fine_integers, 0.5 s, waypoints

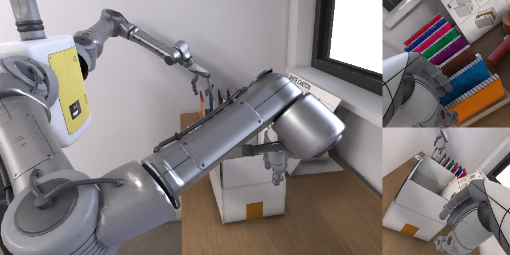R 618 -298 1023, 4 26 -97, 15 95 26, 29, tips 15 28 134, 25 74 135, 7 74 136, -11 74 131. L 542 555 979, -9 0 -100, -100 3 9, 34, tips 14 -25 134, 24 -76 136, 6 -76 135, -11 -77 131. Base. Camera 429 -822 1365, 3 92 -38, 99 -7 -9
61791,-29762,102259,2339,30865,4062,2944,1487,2827,13439,2521,7401,13522,651,7379,13555,-1113,7402,13136,54182,55450,97914,21354,-22075,-972,3440,1443,-2543,13412,2438,-7585,13555,633,-7620,13542,-1095,-7676,13116,0,0,0

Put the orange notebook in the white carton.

61779,-29754,102268,2334,30857,4081,2969,1517,2792,13407,2477,7411,13486,648,7371,13581,-1115,7448,13140,54312,55447,95146,21378,-22084,-945,1770,1582,-3182,13413,2438,-6496,13559,630,-6623,13544,-1092,-6672,13117,8,-1,-5
